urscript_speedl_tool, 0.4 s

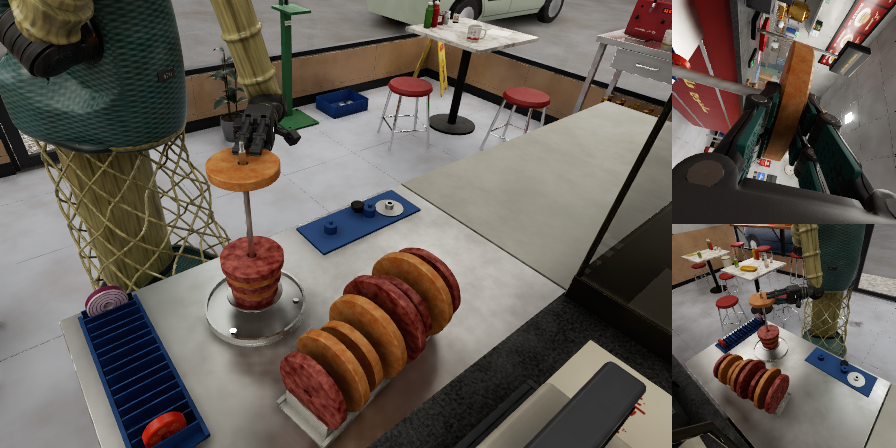R -142 390 708, -2 1 -100, 0 -100 -1, 20. Camera 744, 3 60 80, 100 -5 0

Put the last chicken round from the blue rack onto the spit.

speedl(in_tool([0.001, -0.245, 0.000, 0.09, -0.01, -0.01]), a=5)
rq_move(225)
